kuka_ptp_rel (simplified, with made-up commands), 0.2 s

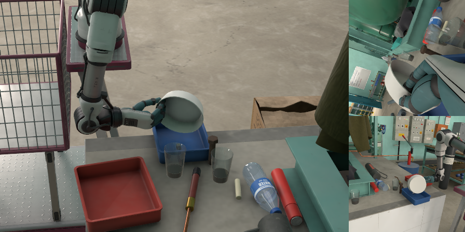R joints 85 65 -13 116 -99 -98 103, 444 -476 153, 72 68 11, 69 -68 -24, 0, tips 16 39 124, 21 54 126, 5 51 124, -13 52 121. Camera 257 -2023 1102, 13 83 -54, 99 -14 2

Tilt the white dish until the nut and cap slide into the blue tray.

PTP_REL {A1 2.54, A2 1.47, A3 2.46, A4 -2.31, A5 -1.17, A6 -0.22, A7 5.23}
